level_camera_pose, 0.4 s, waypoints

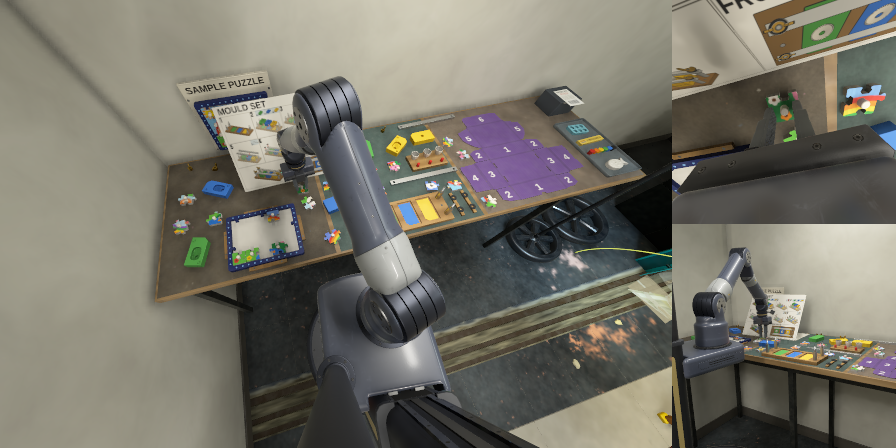R -133 706 538, 1 100 -1, 95 -1 32, 26. Base. Camera 732, 0 89 47, 100 0 0
R467676385501600499595499532026 B500500500

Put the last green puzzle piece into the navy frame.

R467677385501600500595499532006
